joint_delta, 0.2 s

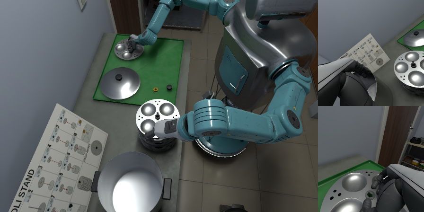R joints 91 62 -109 98 -145 81 -18, 553 -479 15, 54 -7 -84, -13 -99 0, 16, tips 18 25 106, 17 68 107, 6 44 74. L joints 120 37 -74 50 96 -94 -7, 603 301 368, -14 -3 -99, -88 45 11, 96, tips 15 12 123, 21 -106 124, 4 -106 125. Torso joints 281. Base. Camera 717 536 989, -17 -49 -86, -93 36 -2

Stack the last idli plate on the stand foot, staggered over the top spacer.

R500501500500501499499493t500505500i501495500m500500499 L500499500499500500500500 B500500500
